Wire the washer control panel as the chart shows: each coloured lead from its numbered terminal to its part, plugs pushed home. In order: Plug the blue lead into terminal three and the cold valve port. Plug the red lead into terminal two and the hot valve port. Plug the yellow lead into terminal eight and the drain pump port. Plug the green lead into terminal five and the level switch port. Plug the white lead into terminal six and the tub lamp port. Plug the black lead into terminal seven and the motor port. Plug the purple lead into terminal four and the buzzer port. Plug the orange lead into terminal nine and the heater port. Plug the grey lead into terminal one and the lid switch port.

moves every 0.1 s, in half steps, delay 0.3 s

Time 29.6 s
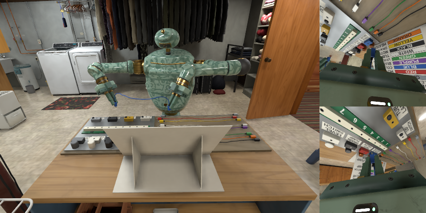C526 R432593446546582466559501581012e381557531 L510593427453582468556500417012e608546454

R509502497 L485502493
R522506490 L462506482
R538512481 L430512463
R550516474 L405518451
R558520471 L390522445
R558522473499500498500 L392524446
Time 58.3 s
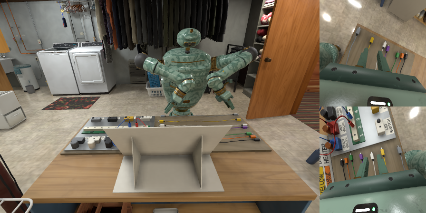C526 R502612455434575499503503600025e478536473 L614612459567574499510490401027e634536489

R490556514502498514500 L524556502506508486500
R496538506502500504500 L506538500
R500518504 L500520502
R502506502
hold
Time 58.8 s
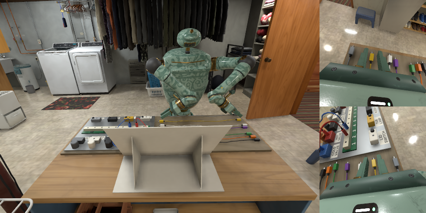C526 R497625461418557500500500600025e490545469 L625626460582558498497500400027e632548485

hold
L498500502500500498500
hold
hold
hold
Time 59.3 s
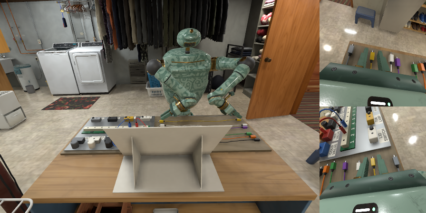C526 R497626461418557500500500600025e490546469 L625627460582557498497500400027e631549485

hold
L502498502
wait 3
R498504500 L498502498
R498508498502500500500 L498506498500500502500
R498516496 L498514498
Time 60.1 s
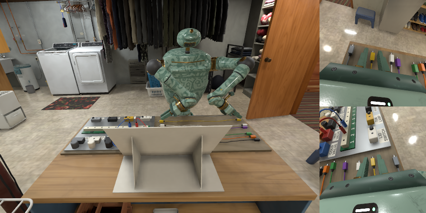C526 R497626461418557500500500600025e490546469 L625627460582557497497500400027e632549485

R500522498 L498520498
R500522500 L498520498
R500518500 L500518500
R500510500 L500510502
R500502500500500498500
